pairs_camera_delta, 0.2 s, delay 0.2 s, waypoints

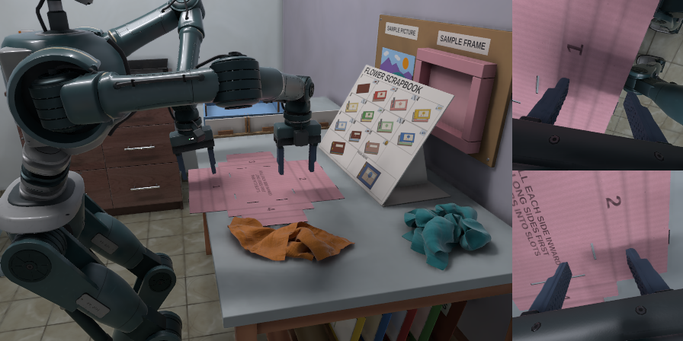R 104 -7 1082, 2 91 41, 98 -9 16, 70. L -158 3 1151, 13 90 42, -97 20 -13, 70. Base. Camera 503, -2 -91 -41

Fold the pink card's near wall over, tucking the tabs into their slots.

R: position x=+16 y=+16 z=+61 rotation rx=+0.1 ry=+0.1 rz=-0.3 | L: position x=-9 y=+13 z=+3 rotation rx=+0.1 ry=-0.3 rz=+0.6 | base forward=+0 left=+1 turn_left=+0.0
